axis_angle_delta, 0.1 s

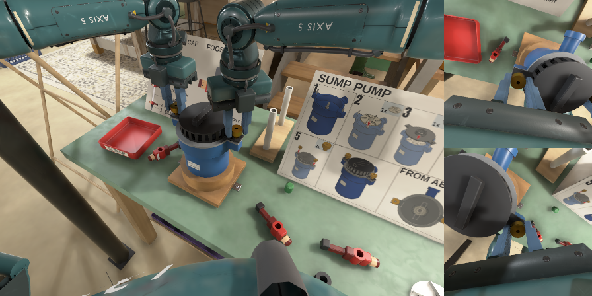R 467 56 212, 1 0 -100, 45 -89 1, 26. L 521 215 212, -2 0 -100, -27 -96 1, 27. Base. Head 11 46. Camera 108 16 523, 68 14 -72, 20 -98 0

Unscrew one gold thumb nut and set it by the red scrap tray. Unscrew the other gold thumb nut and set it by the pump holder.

right position: -0.1 0.2 -0.1; rotation: 0.00 0.02 1.00 27.5; gripper: 0.0
left position: 0.2 -0.1 -0.1; rotation: 0.02 -0.01 1.00 27.5; gripper: 0.0
base: 0.0 0.0 0.0
